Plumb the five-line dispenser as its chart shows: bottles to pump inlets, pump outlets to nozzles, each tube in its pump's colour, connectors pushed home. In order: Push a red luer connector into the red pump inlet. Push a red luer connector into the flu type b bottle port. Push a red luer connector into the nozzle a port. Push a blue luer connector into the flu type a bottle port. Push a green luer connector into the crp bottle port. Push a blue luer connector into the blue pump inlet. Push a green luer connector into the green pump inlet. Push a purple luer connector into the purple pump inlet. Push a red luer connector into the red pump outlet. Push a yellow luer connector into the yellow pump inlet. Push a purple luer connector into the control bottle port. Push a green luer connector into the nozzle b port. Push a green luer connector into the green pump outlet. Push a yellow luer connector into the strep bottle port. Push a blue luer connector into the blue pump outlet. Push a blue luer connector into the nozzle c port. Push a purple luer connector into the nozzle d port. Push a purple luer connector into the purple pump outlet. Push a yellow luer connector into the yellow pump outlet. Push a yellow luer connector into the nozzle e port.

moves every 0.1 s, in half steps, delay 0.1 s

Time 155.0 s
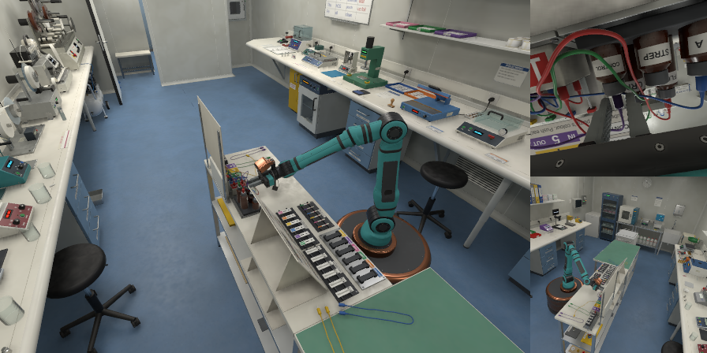C535 R475718546410515460541500409020

R550464531503500493500
R564454557508500482500
R564454577514500469500
R551462586520500461500
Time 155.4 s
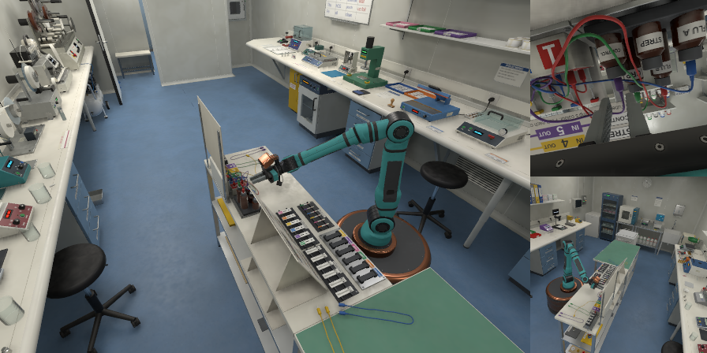C535 R482713551411520460541499409020

R537470589522502455500
R526478589523502453500
R524480592522502451500
R525480597524502447504
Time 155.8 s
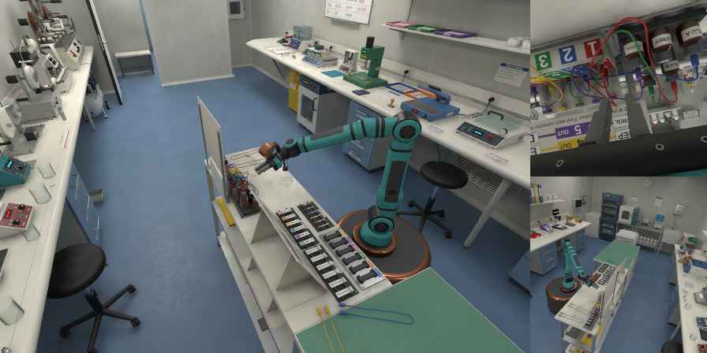C535 R488708564418543463541500409020

R526484608526504442500
R529486621529504436500
R532494635531504431500
R535500644531504429500
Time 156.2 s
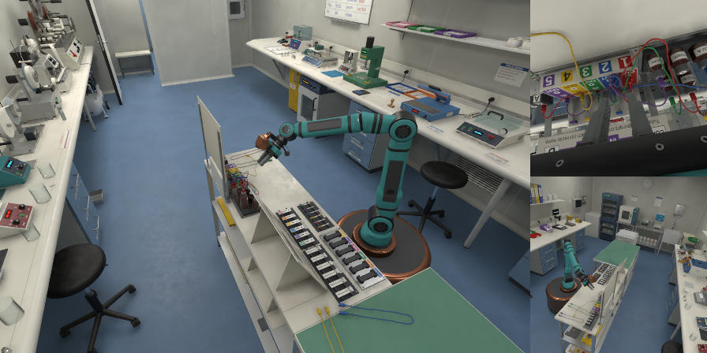C535 R491706580435570471541499409024

R536510647531504429500
R535518646532504431500
R533528642531504433500
R532536641527504435500
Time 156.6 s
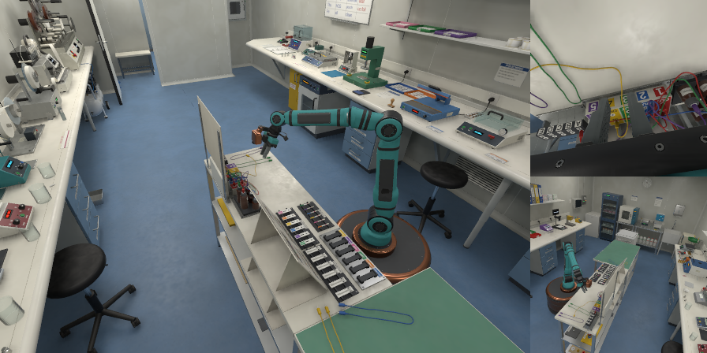C535 R496708603465592485539500408024

R531542640526502437500
R531546637525502439500
R529546634524502441500
R527546627523502442500
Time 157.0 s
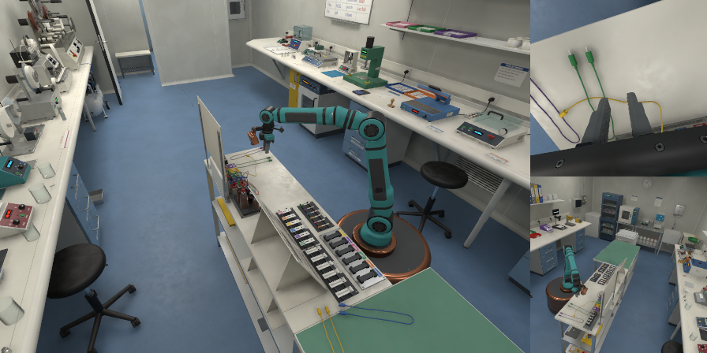C535 R501715625497600499537500407024

R524540610520502450500
R520532589516502459500
R514520559511500472500
R510510531
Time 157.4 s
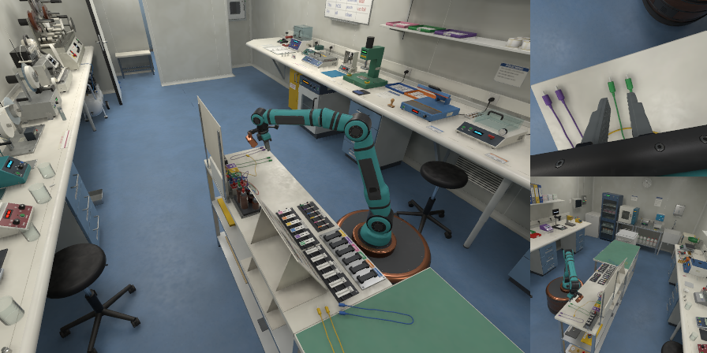C535 R504721642522597508535500406024

hold
hold
hold
hold
R501524498
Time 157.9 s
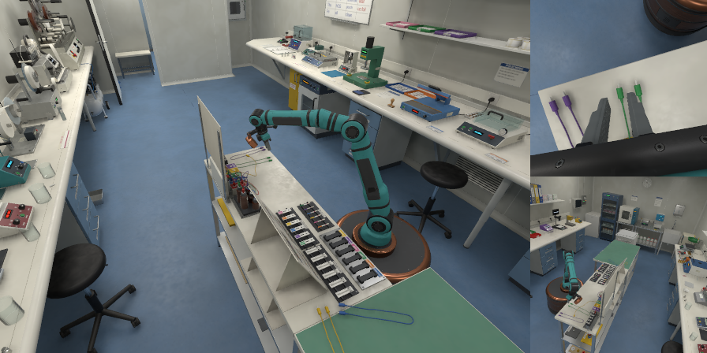C535 R505722645527596510536500407024

R500552500499502502500
R500580500499502504500
R500588500498502506500
R501578498
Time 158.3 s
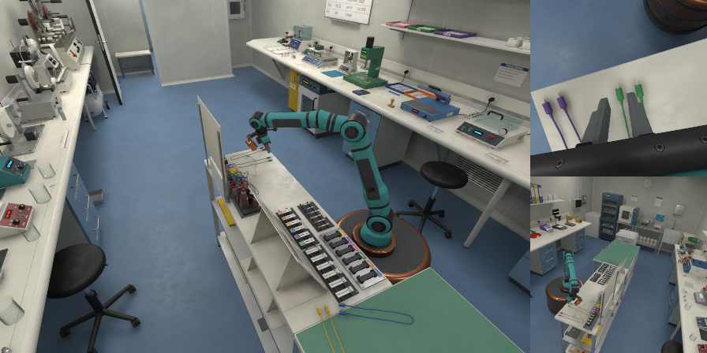C535 R504728645527596510535500406024

R501558498
R501534498
R503516499499500502500
hold
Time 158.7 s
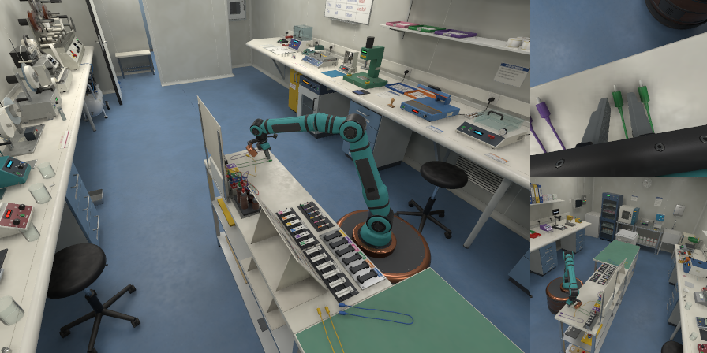C535 R504739645525596509535500406024

hold
hold
R502498501500500500476
hold
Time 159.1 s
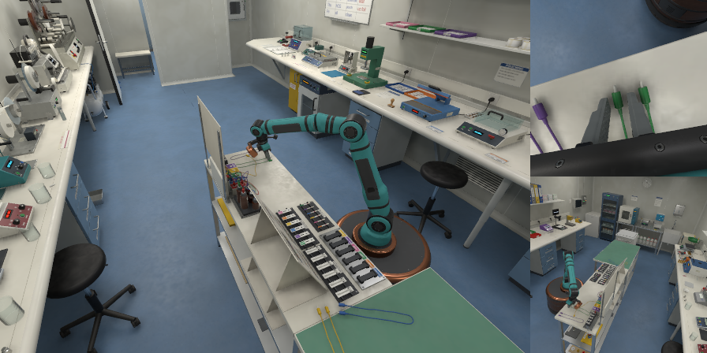C535 R504740645524597509535500406024

hold
hold
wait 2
R503480499
R501460498499500502500
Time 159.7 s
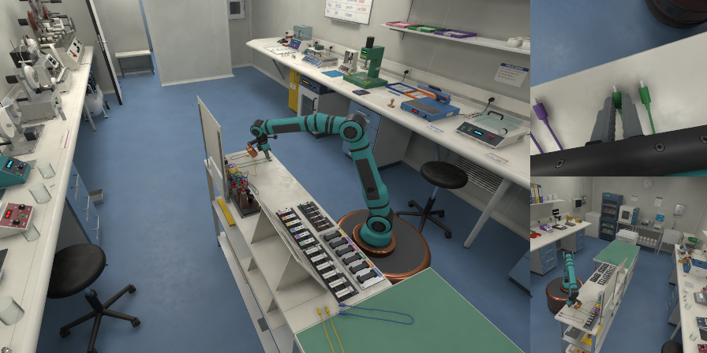C535 R504740645525597509535500406010

R489430494497500508500
R472410490494500517500
R441408481488498534500
R412418472481496551500
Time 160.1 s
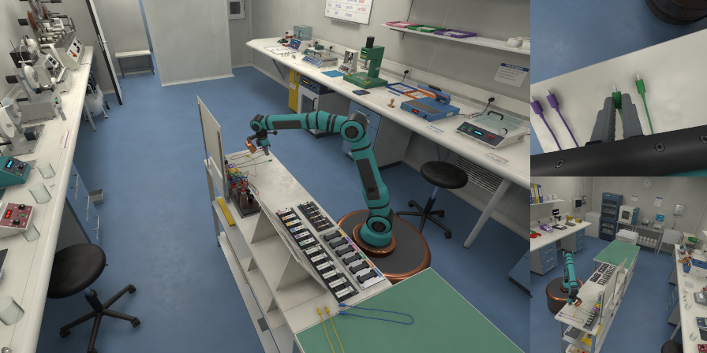C535 R502730644520598507535500406010

R389430466476496564500
R377438462473496571500
R371440461472496573500
R371442462471494575500
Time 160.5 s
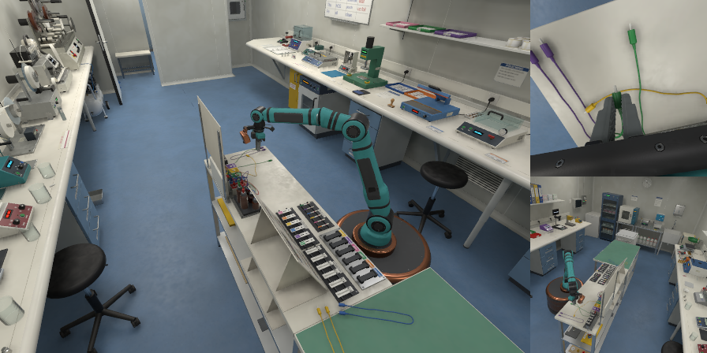C535 R485720639489599495537499407010

R369446461470494574500
R371452460470496574500
R372462459469496574500
R373470461468498573500
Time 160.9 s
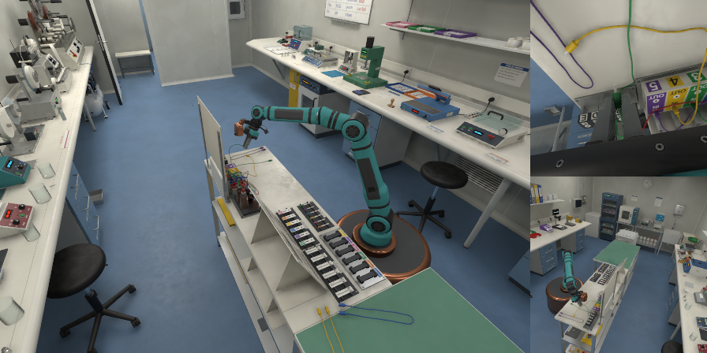C535 R465712633454586480540500408010

R373482460467498575500
R377490463467500573500
R380502464468500571500
R390506465470502566500
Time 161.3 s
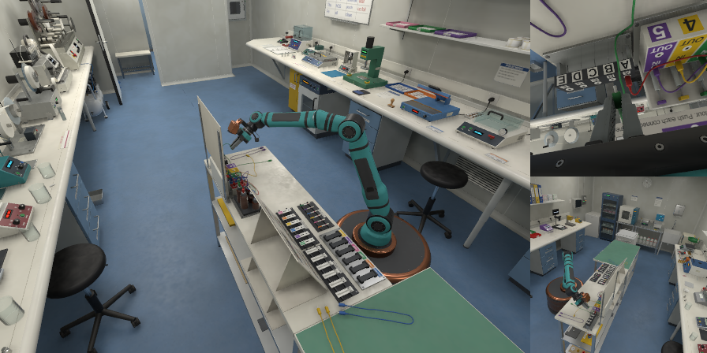C535 R445710627427559466542500409010

R410508472474502556500
R430508479480502544500
R459504488489502530500
hold
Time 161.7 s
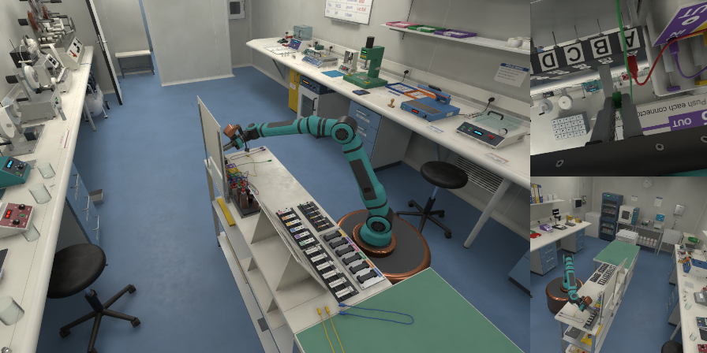C535 R431711623413531460541499409010

R495500498
hold
hold
hold
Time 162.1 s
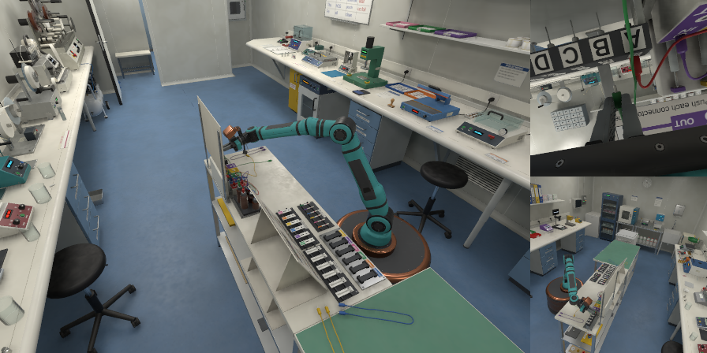C535 R429711622412526461541500409010

hold
hold
hold
hold
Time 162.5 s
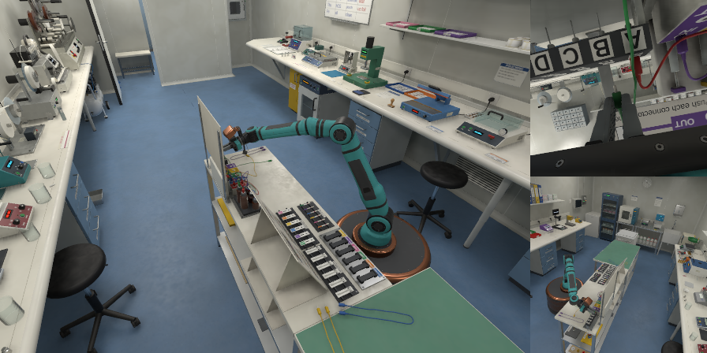C535 R429712622412526461541500409010

R506504501
R508512501
R512522503501500498500
R512526503
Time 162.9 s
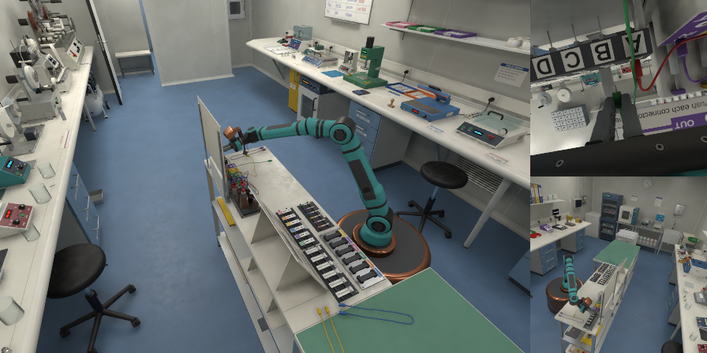C535 R430713623412526461541500409010

R510524502
R506518501
hold
R503502499
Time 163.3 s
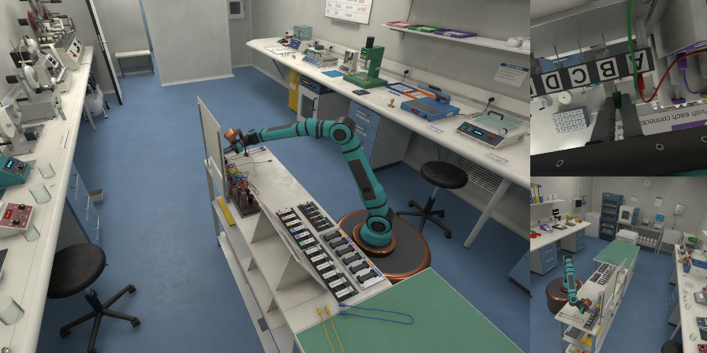C535 R431717623412527461541500409010

hold
hold
hold
R503502499
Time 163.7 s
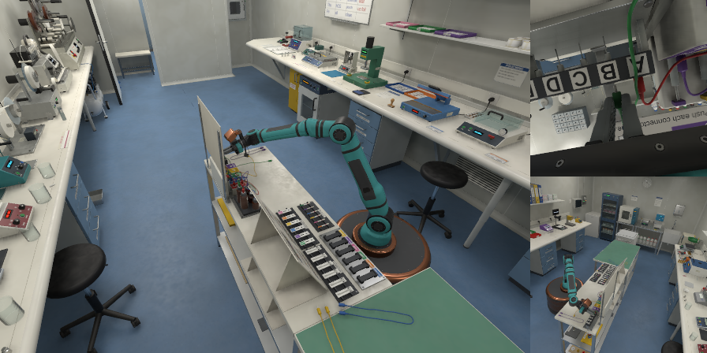C535 R431717623412527461541500409010

R503510499
R503516499
R503520499
R503522499
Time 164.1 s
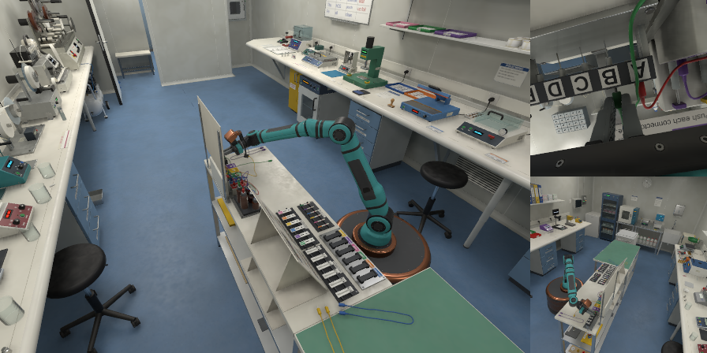C535 R431719623412526461541500409010

R503524499
R503524499
R503520499
R503504499
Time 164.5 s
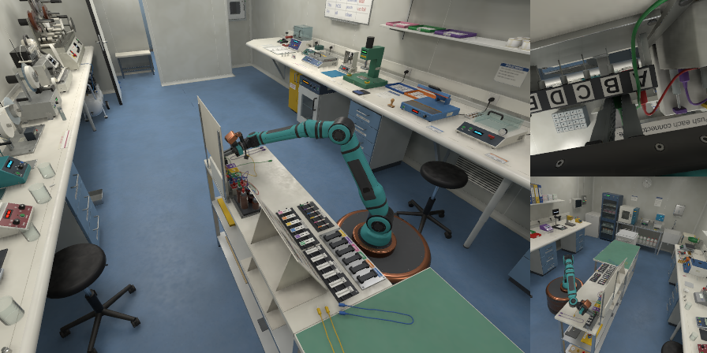C535 R431721623412525461541500409010

R503498499
R503496499
hold
hold
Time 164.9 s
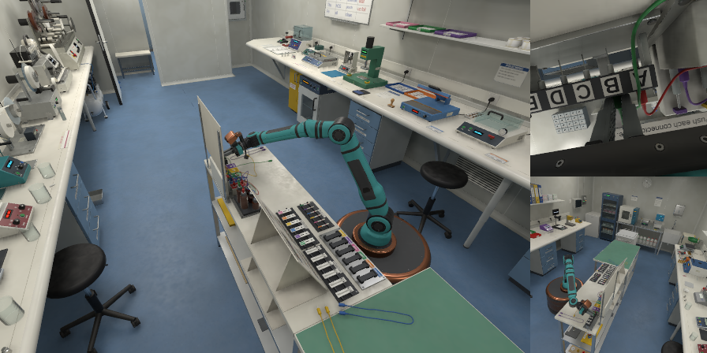C535 R431721623412526460541500409010

hold
R503496499500500500510
hold
hold
hold
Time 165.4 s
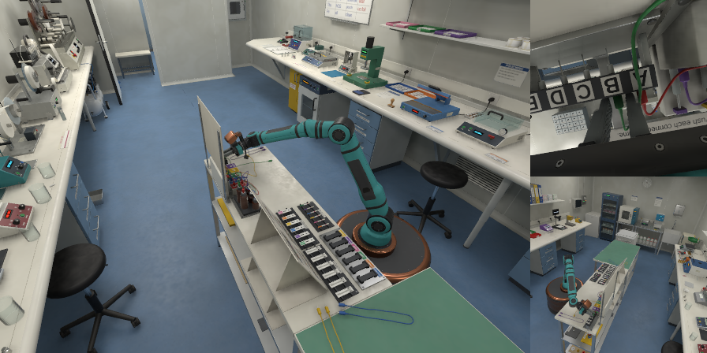C535 R431721623412526460541500409020

R514488502
R533476510
R559462520502500495500
R590450525506500487500
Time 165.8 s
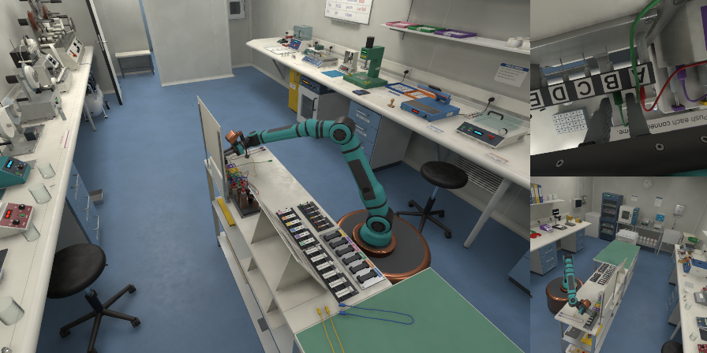C535 R433719624412526460541500409020

R614446525511500474500
R632450519518500460500
R639456516522500451500
R644458512525500443500
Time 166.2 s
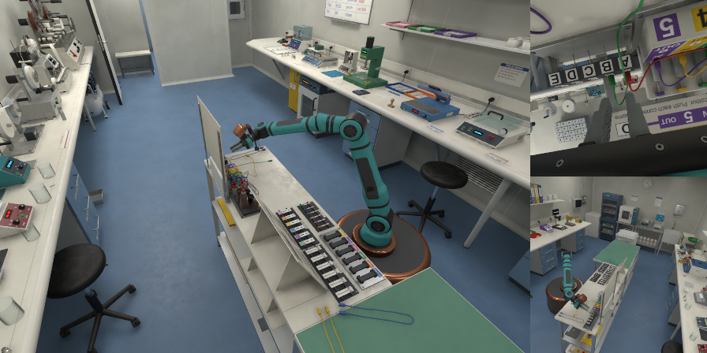C535 R450712628417540462541500409020

R646460513526500442504
R647460514527502440500
R647460514527502440500
R646460511529502441500
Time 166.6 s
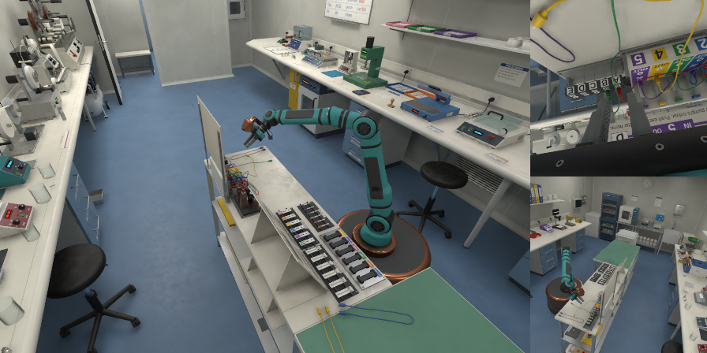C535 R472707629433567469541499409024

R644460511529500440500
R640462509526500441500
R625466509523500449500
R602472508519500458500
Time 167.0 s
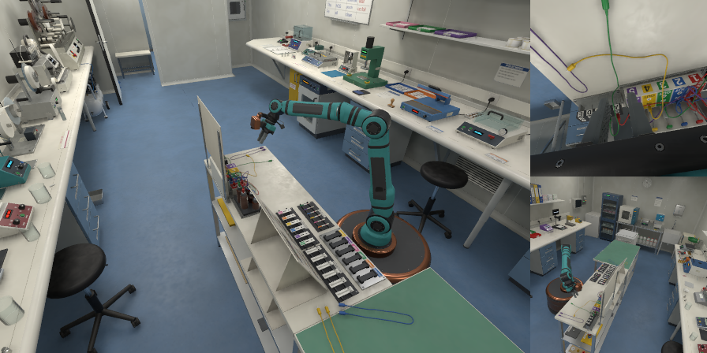C535 R493701631456588481541500409024

R572480505513500471500
R543486501508500482500
hold
R507496499
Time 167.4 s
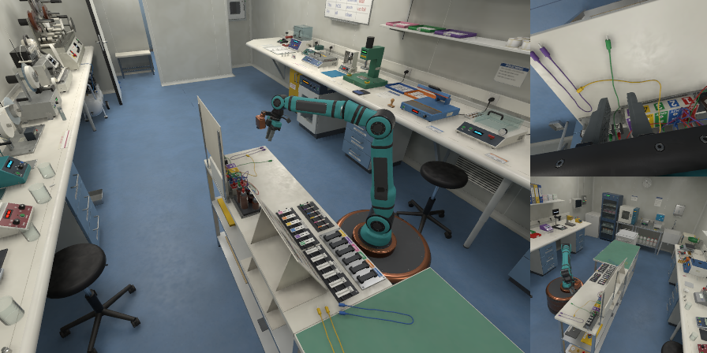C535 R504698632471595487540500409024

hold
hold
R504518502506502487500
R507540505511506474500
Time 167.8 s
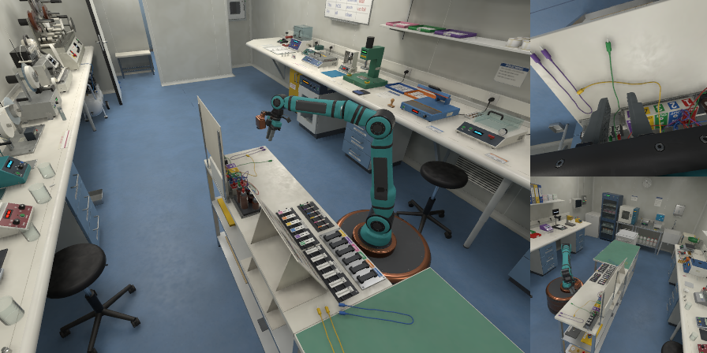C535 R505698632472595488541500409024

R509572508517510455500
R510592511523512442500
R514602512525514435500
R514602514526514433500
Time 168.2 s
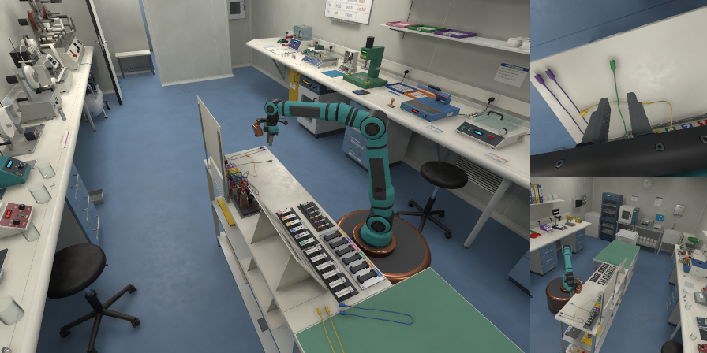C535 R506709634494600497536499407024

R513586511522512442500
R510566508516510455500
R507540504509506472500
hold
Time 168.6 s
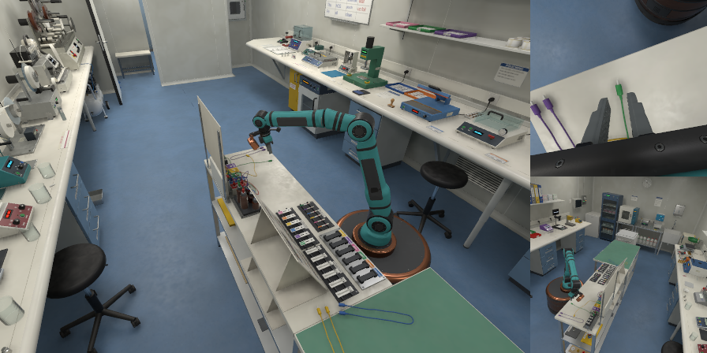C535 R507723635523597507530500405024

hold
hold
hold
R502520499
R501544498
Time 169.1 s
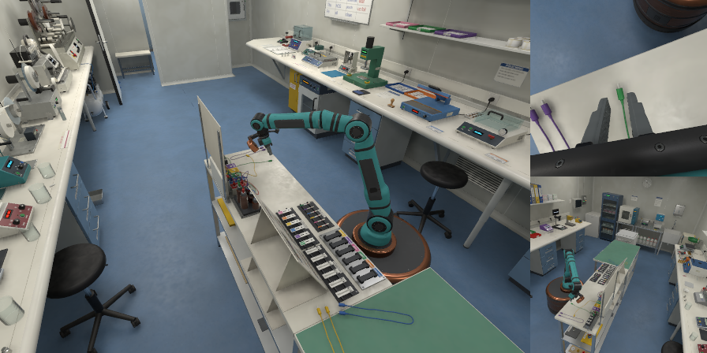C535 R507725636528596508529500404024

R501566498
R501574498
R501564498
R502548499
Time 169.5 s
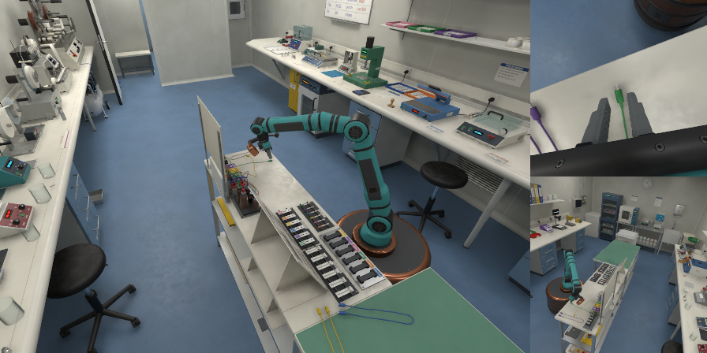C535 R507733636528596508529500404024

R502528499
R502512499
hold
hold
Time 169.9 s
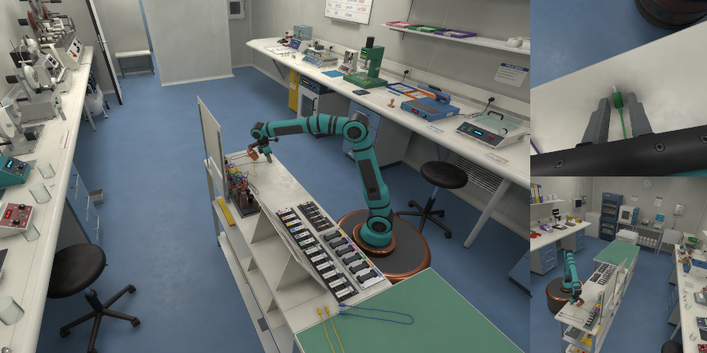C535 R507739636528596508529500404024

R502498499500500500476
hold
hold
hold
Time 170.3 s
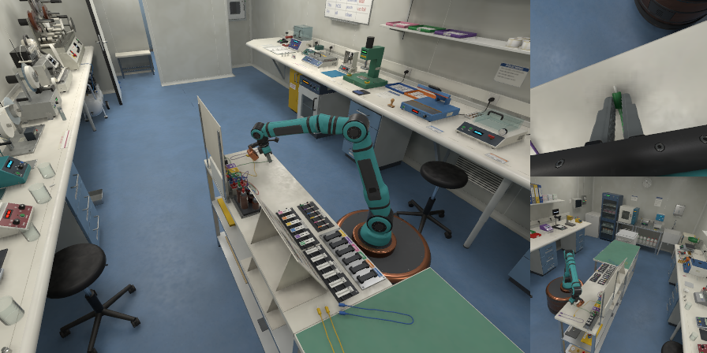C535 R507740636528596508529500404011

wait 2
R502480499
R499460496
R491430489498500508500
R480410475495498517500
R458412452489496536500
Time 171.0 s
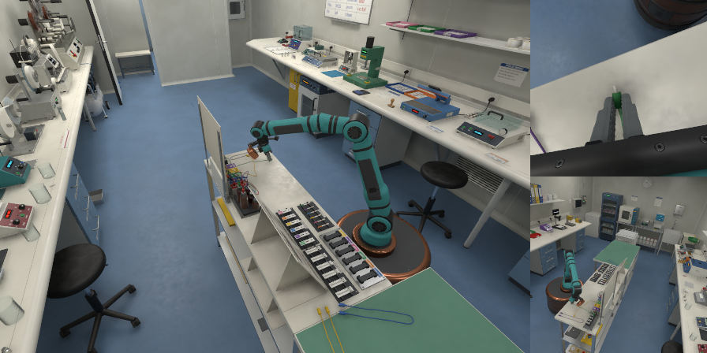C535 R507736635527596508529500404010

R439424431484492554500
R422440413479492567500
R414448407475490572500
R412452405473492575500
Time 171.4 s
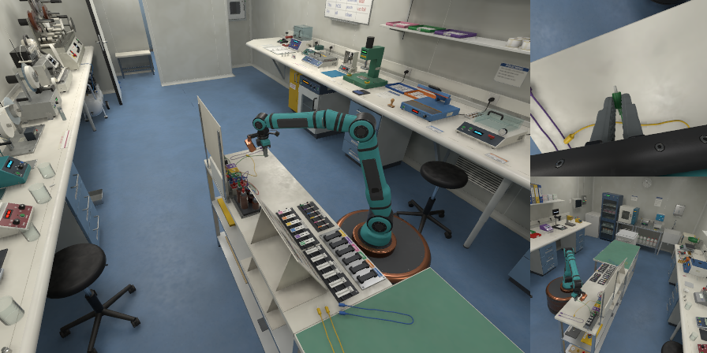C535 R499724627505600502532500405010

R413454404472490575500
R414458405471492574500
R414460405470492574500
R414468408469494574500
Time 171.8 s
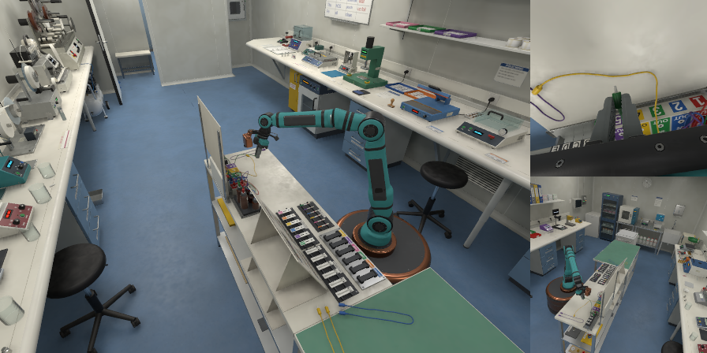C535 R485717612468594487537500407010

R414476409470494574500
R418486411469496574500
R419494415469498572500
R425500423470500568500
